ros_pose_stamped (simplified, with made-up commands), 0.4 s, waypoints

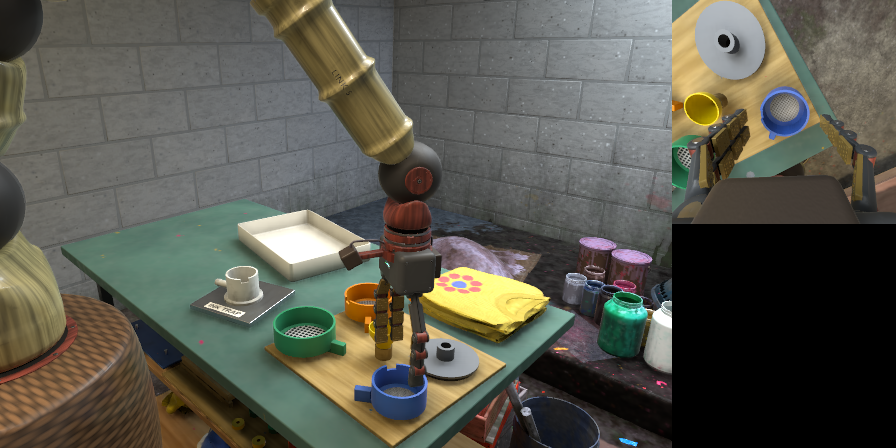R 376 -415 99, 0 1 -100, -72 -69 -1, 102. Camera -223 -665 539, 81 48 -34, 51 -86 -1
pose: {position: {x: 0.3763, y: -0.4153, z: 0.0989}, orientation: {x: -0.921, y: 0.391, z: 0.002, w: 0.004}}
gripper: {position: 0.1019}

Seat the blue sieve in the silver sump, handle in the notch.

pose: {position: {x: 0.3763, y: -0.4153, z: 0.0949}, orientation: {x: -0.914, y: 0.406, z: 0.000, w: 0.003}}
